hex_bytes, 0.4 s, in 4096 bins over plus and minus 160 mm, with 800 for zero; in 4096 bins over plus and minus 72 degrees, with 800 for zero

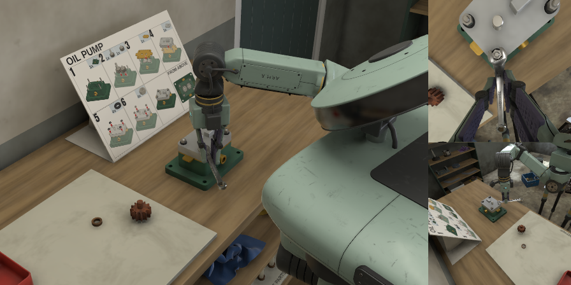R -4 738 1005, 1 100 0, 97 -1 24, 14. Base. Camera 848, 1 57 82, 100 -1 0

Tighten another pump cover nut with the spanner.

8087478008058019E3FFF800800800
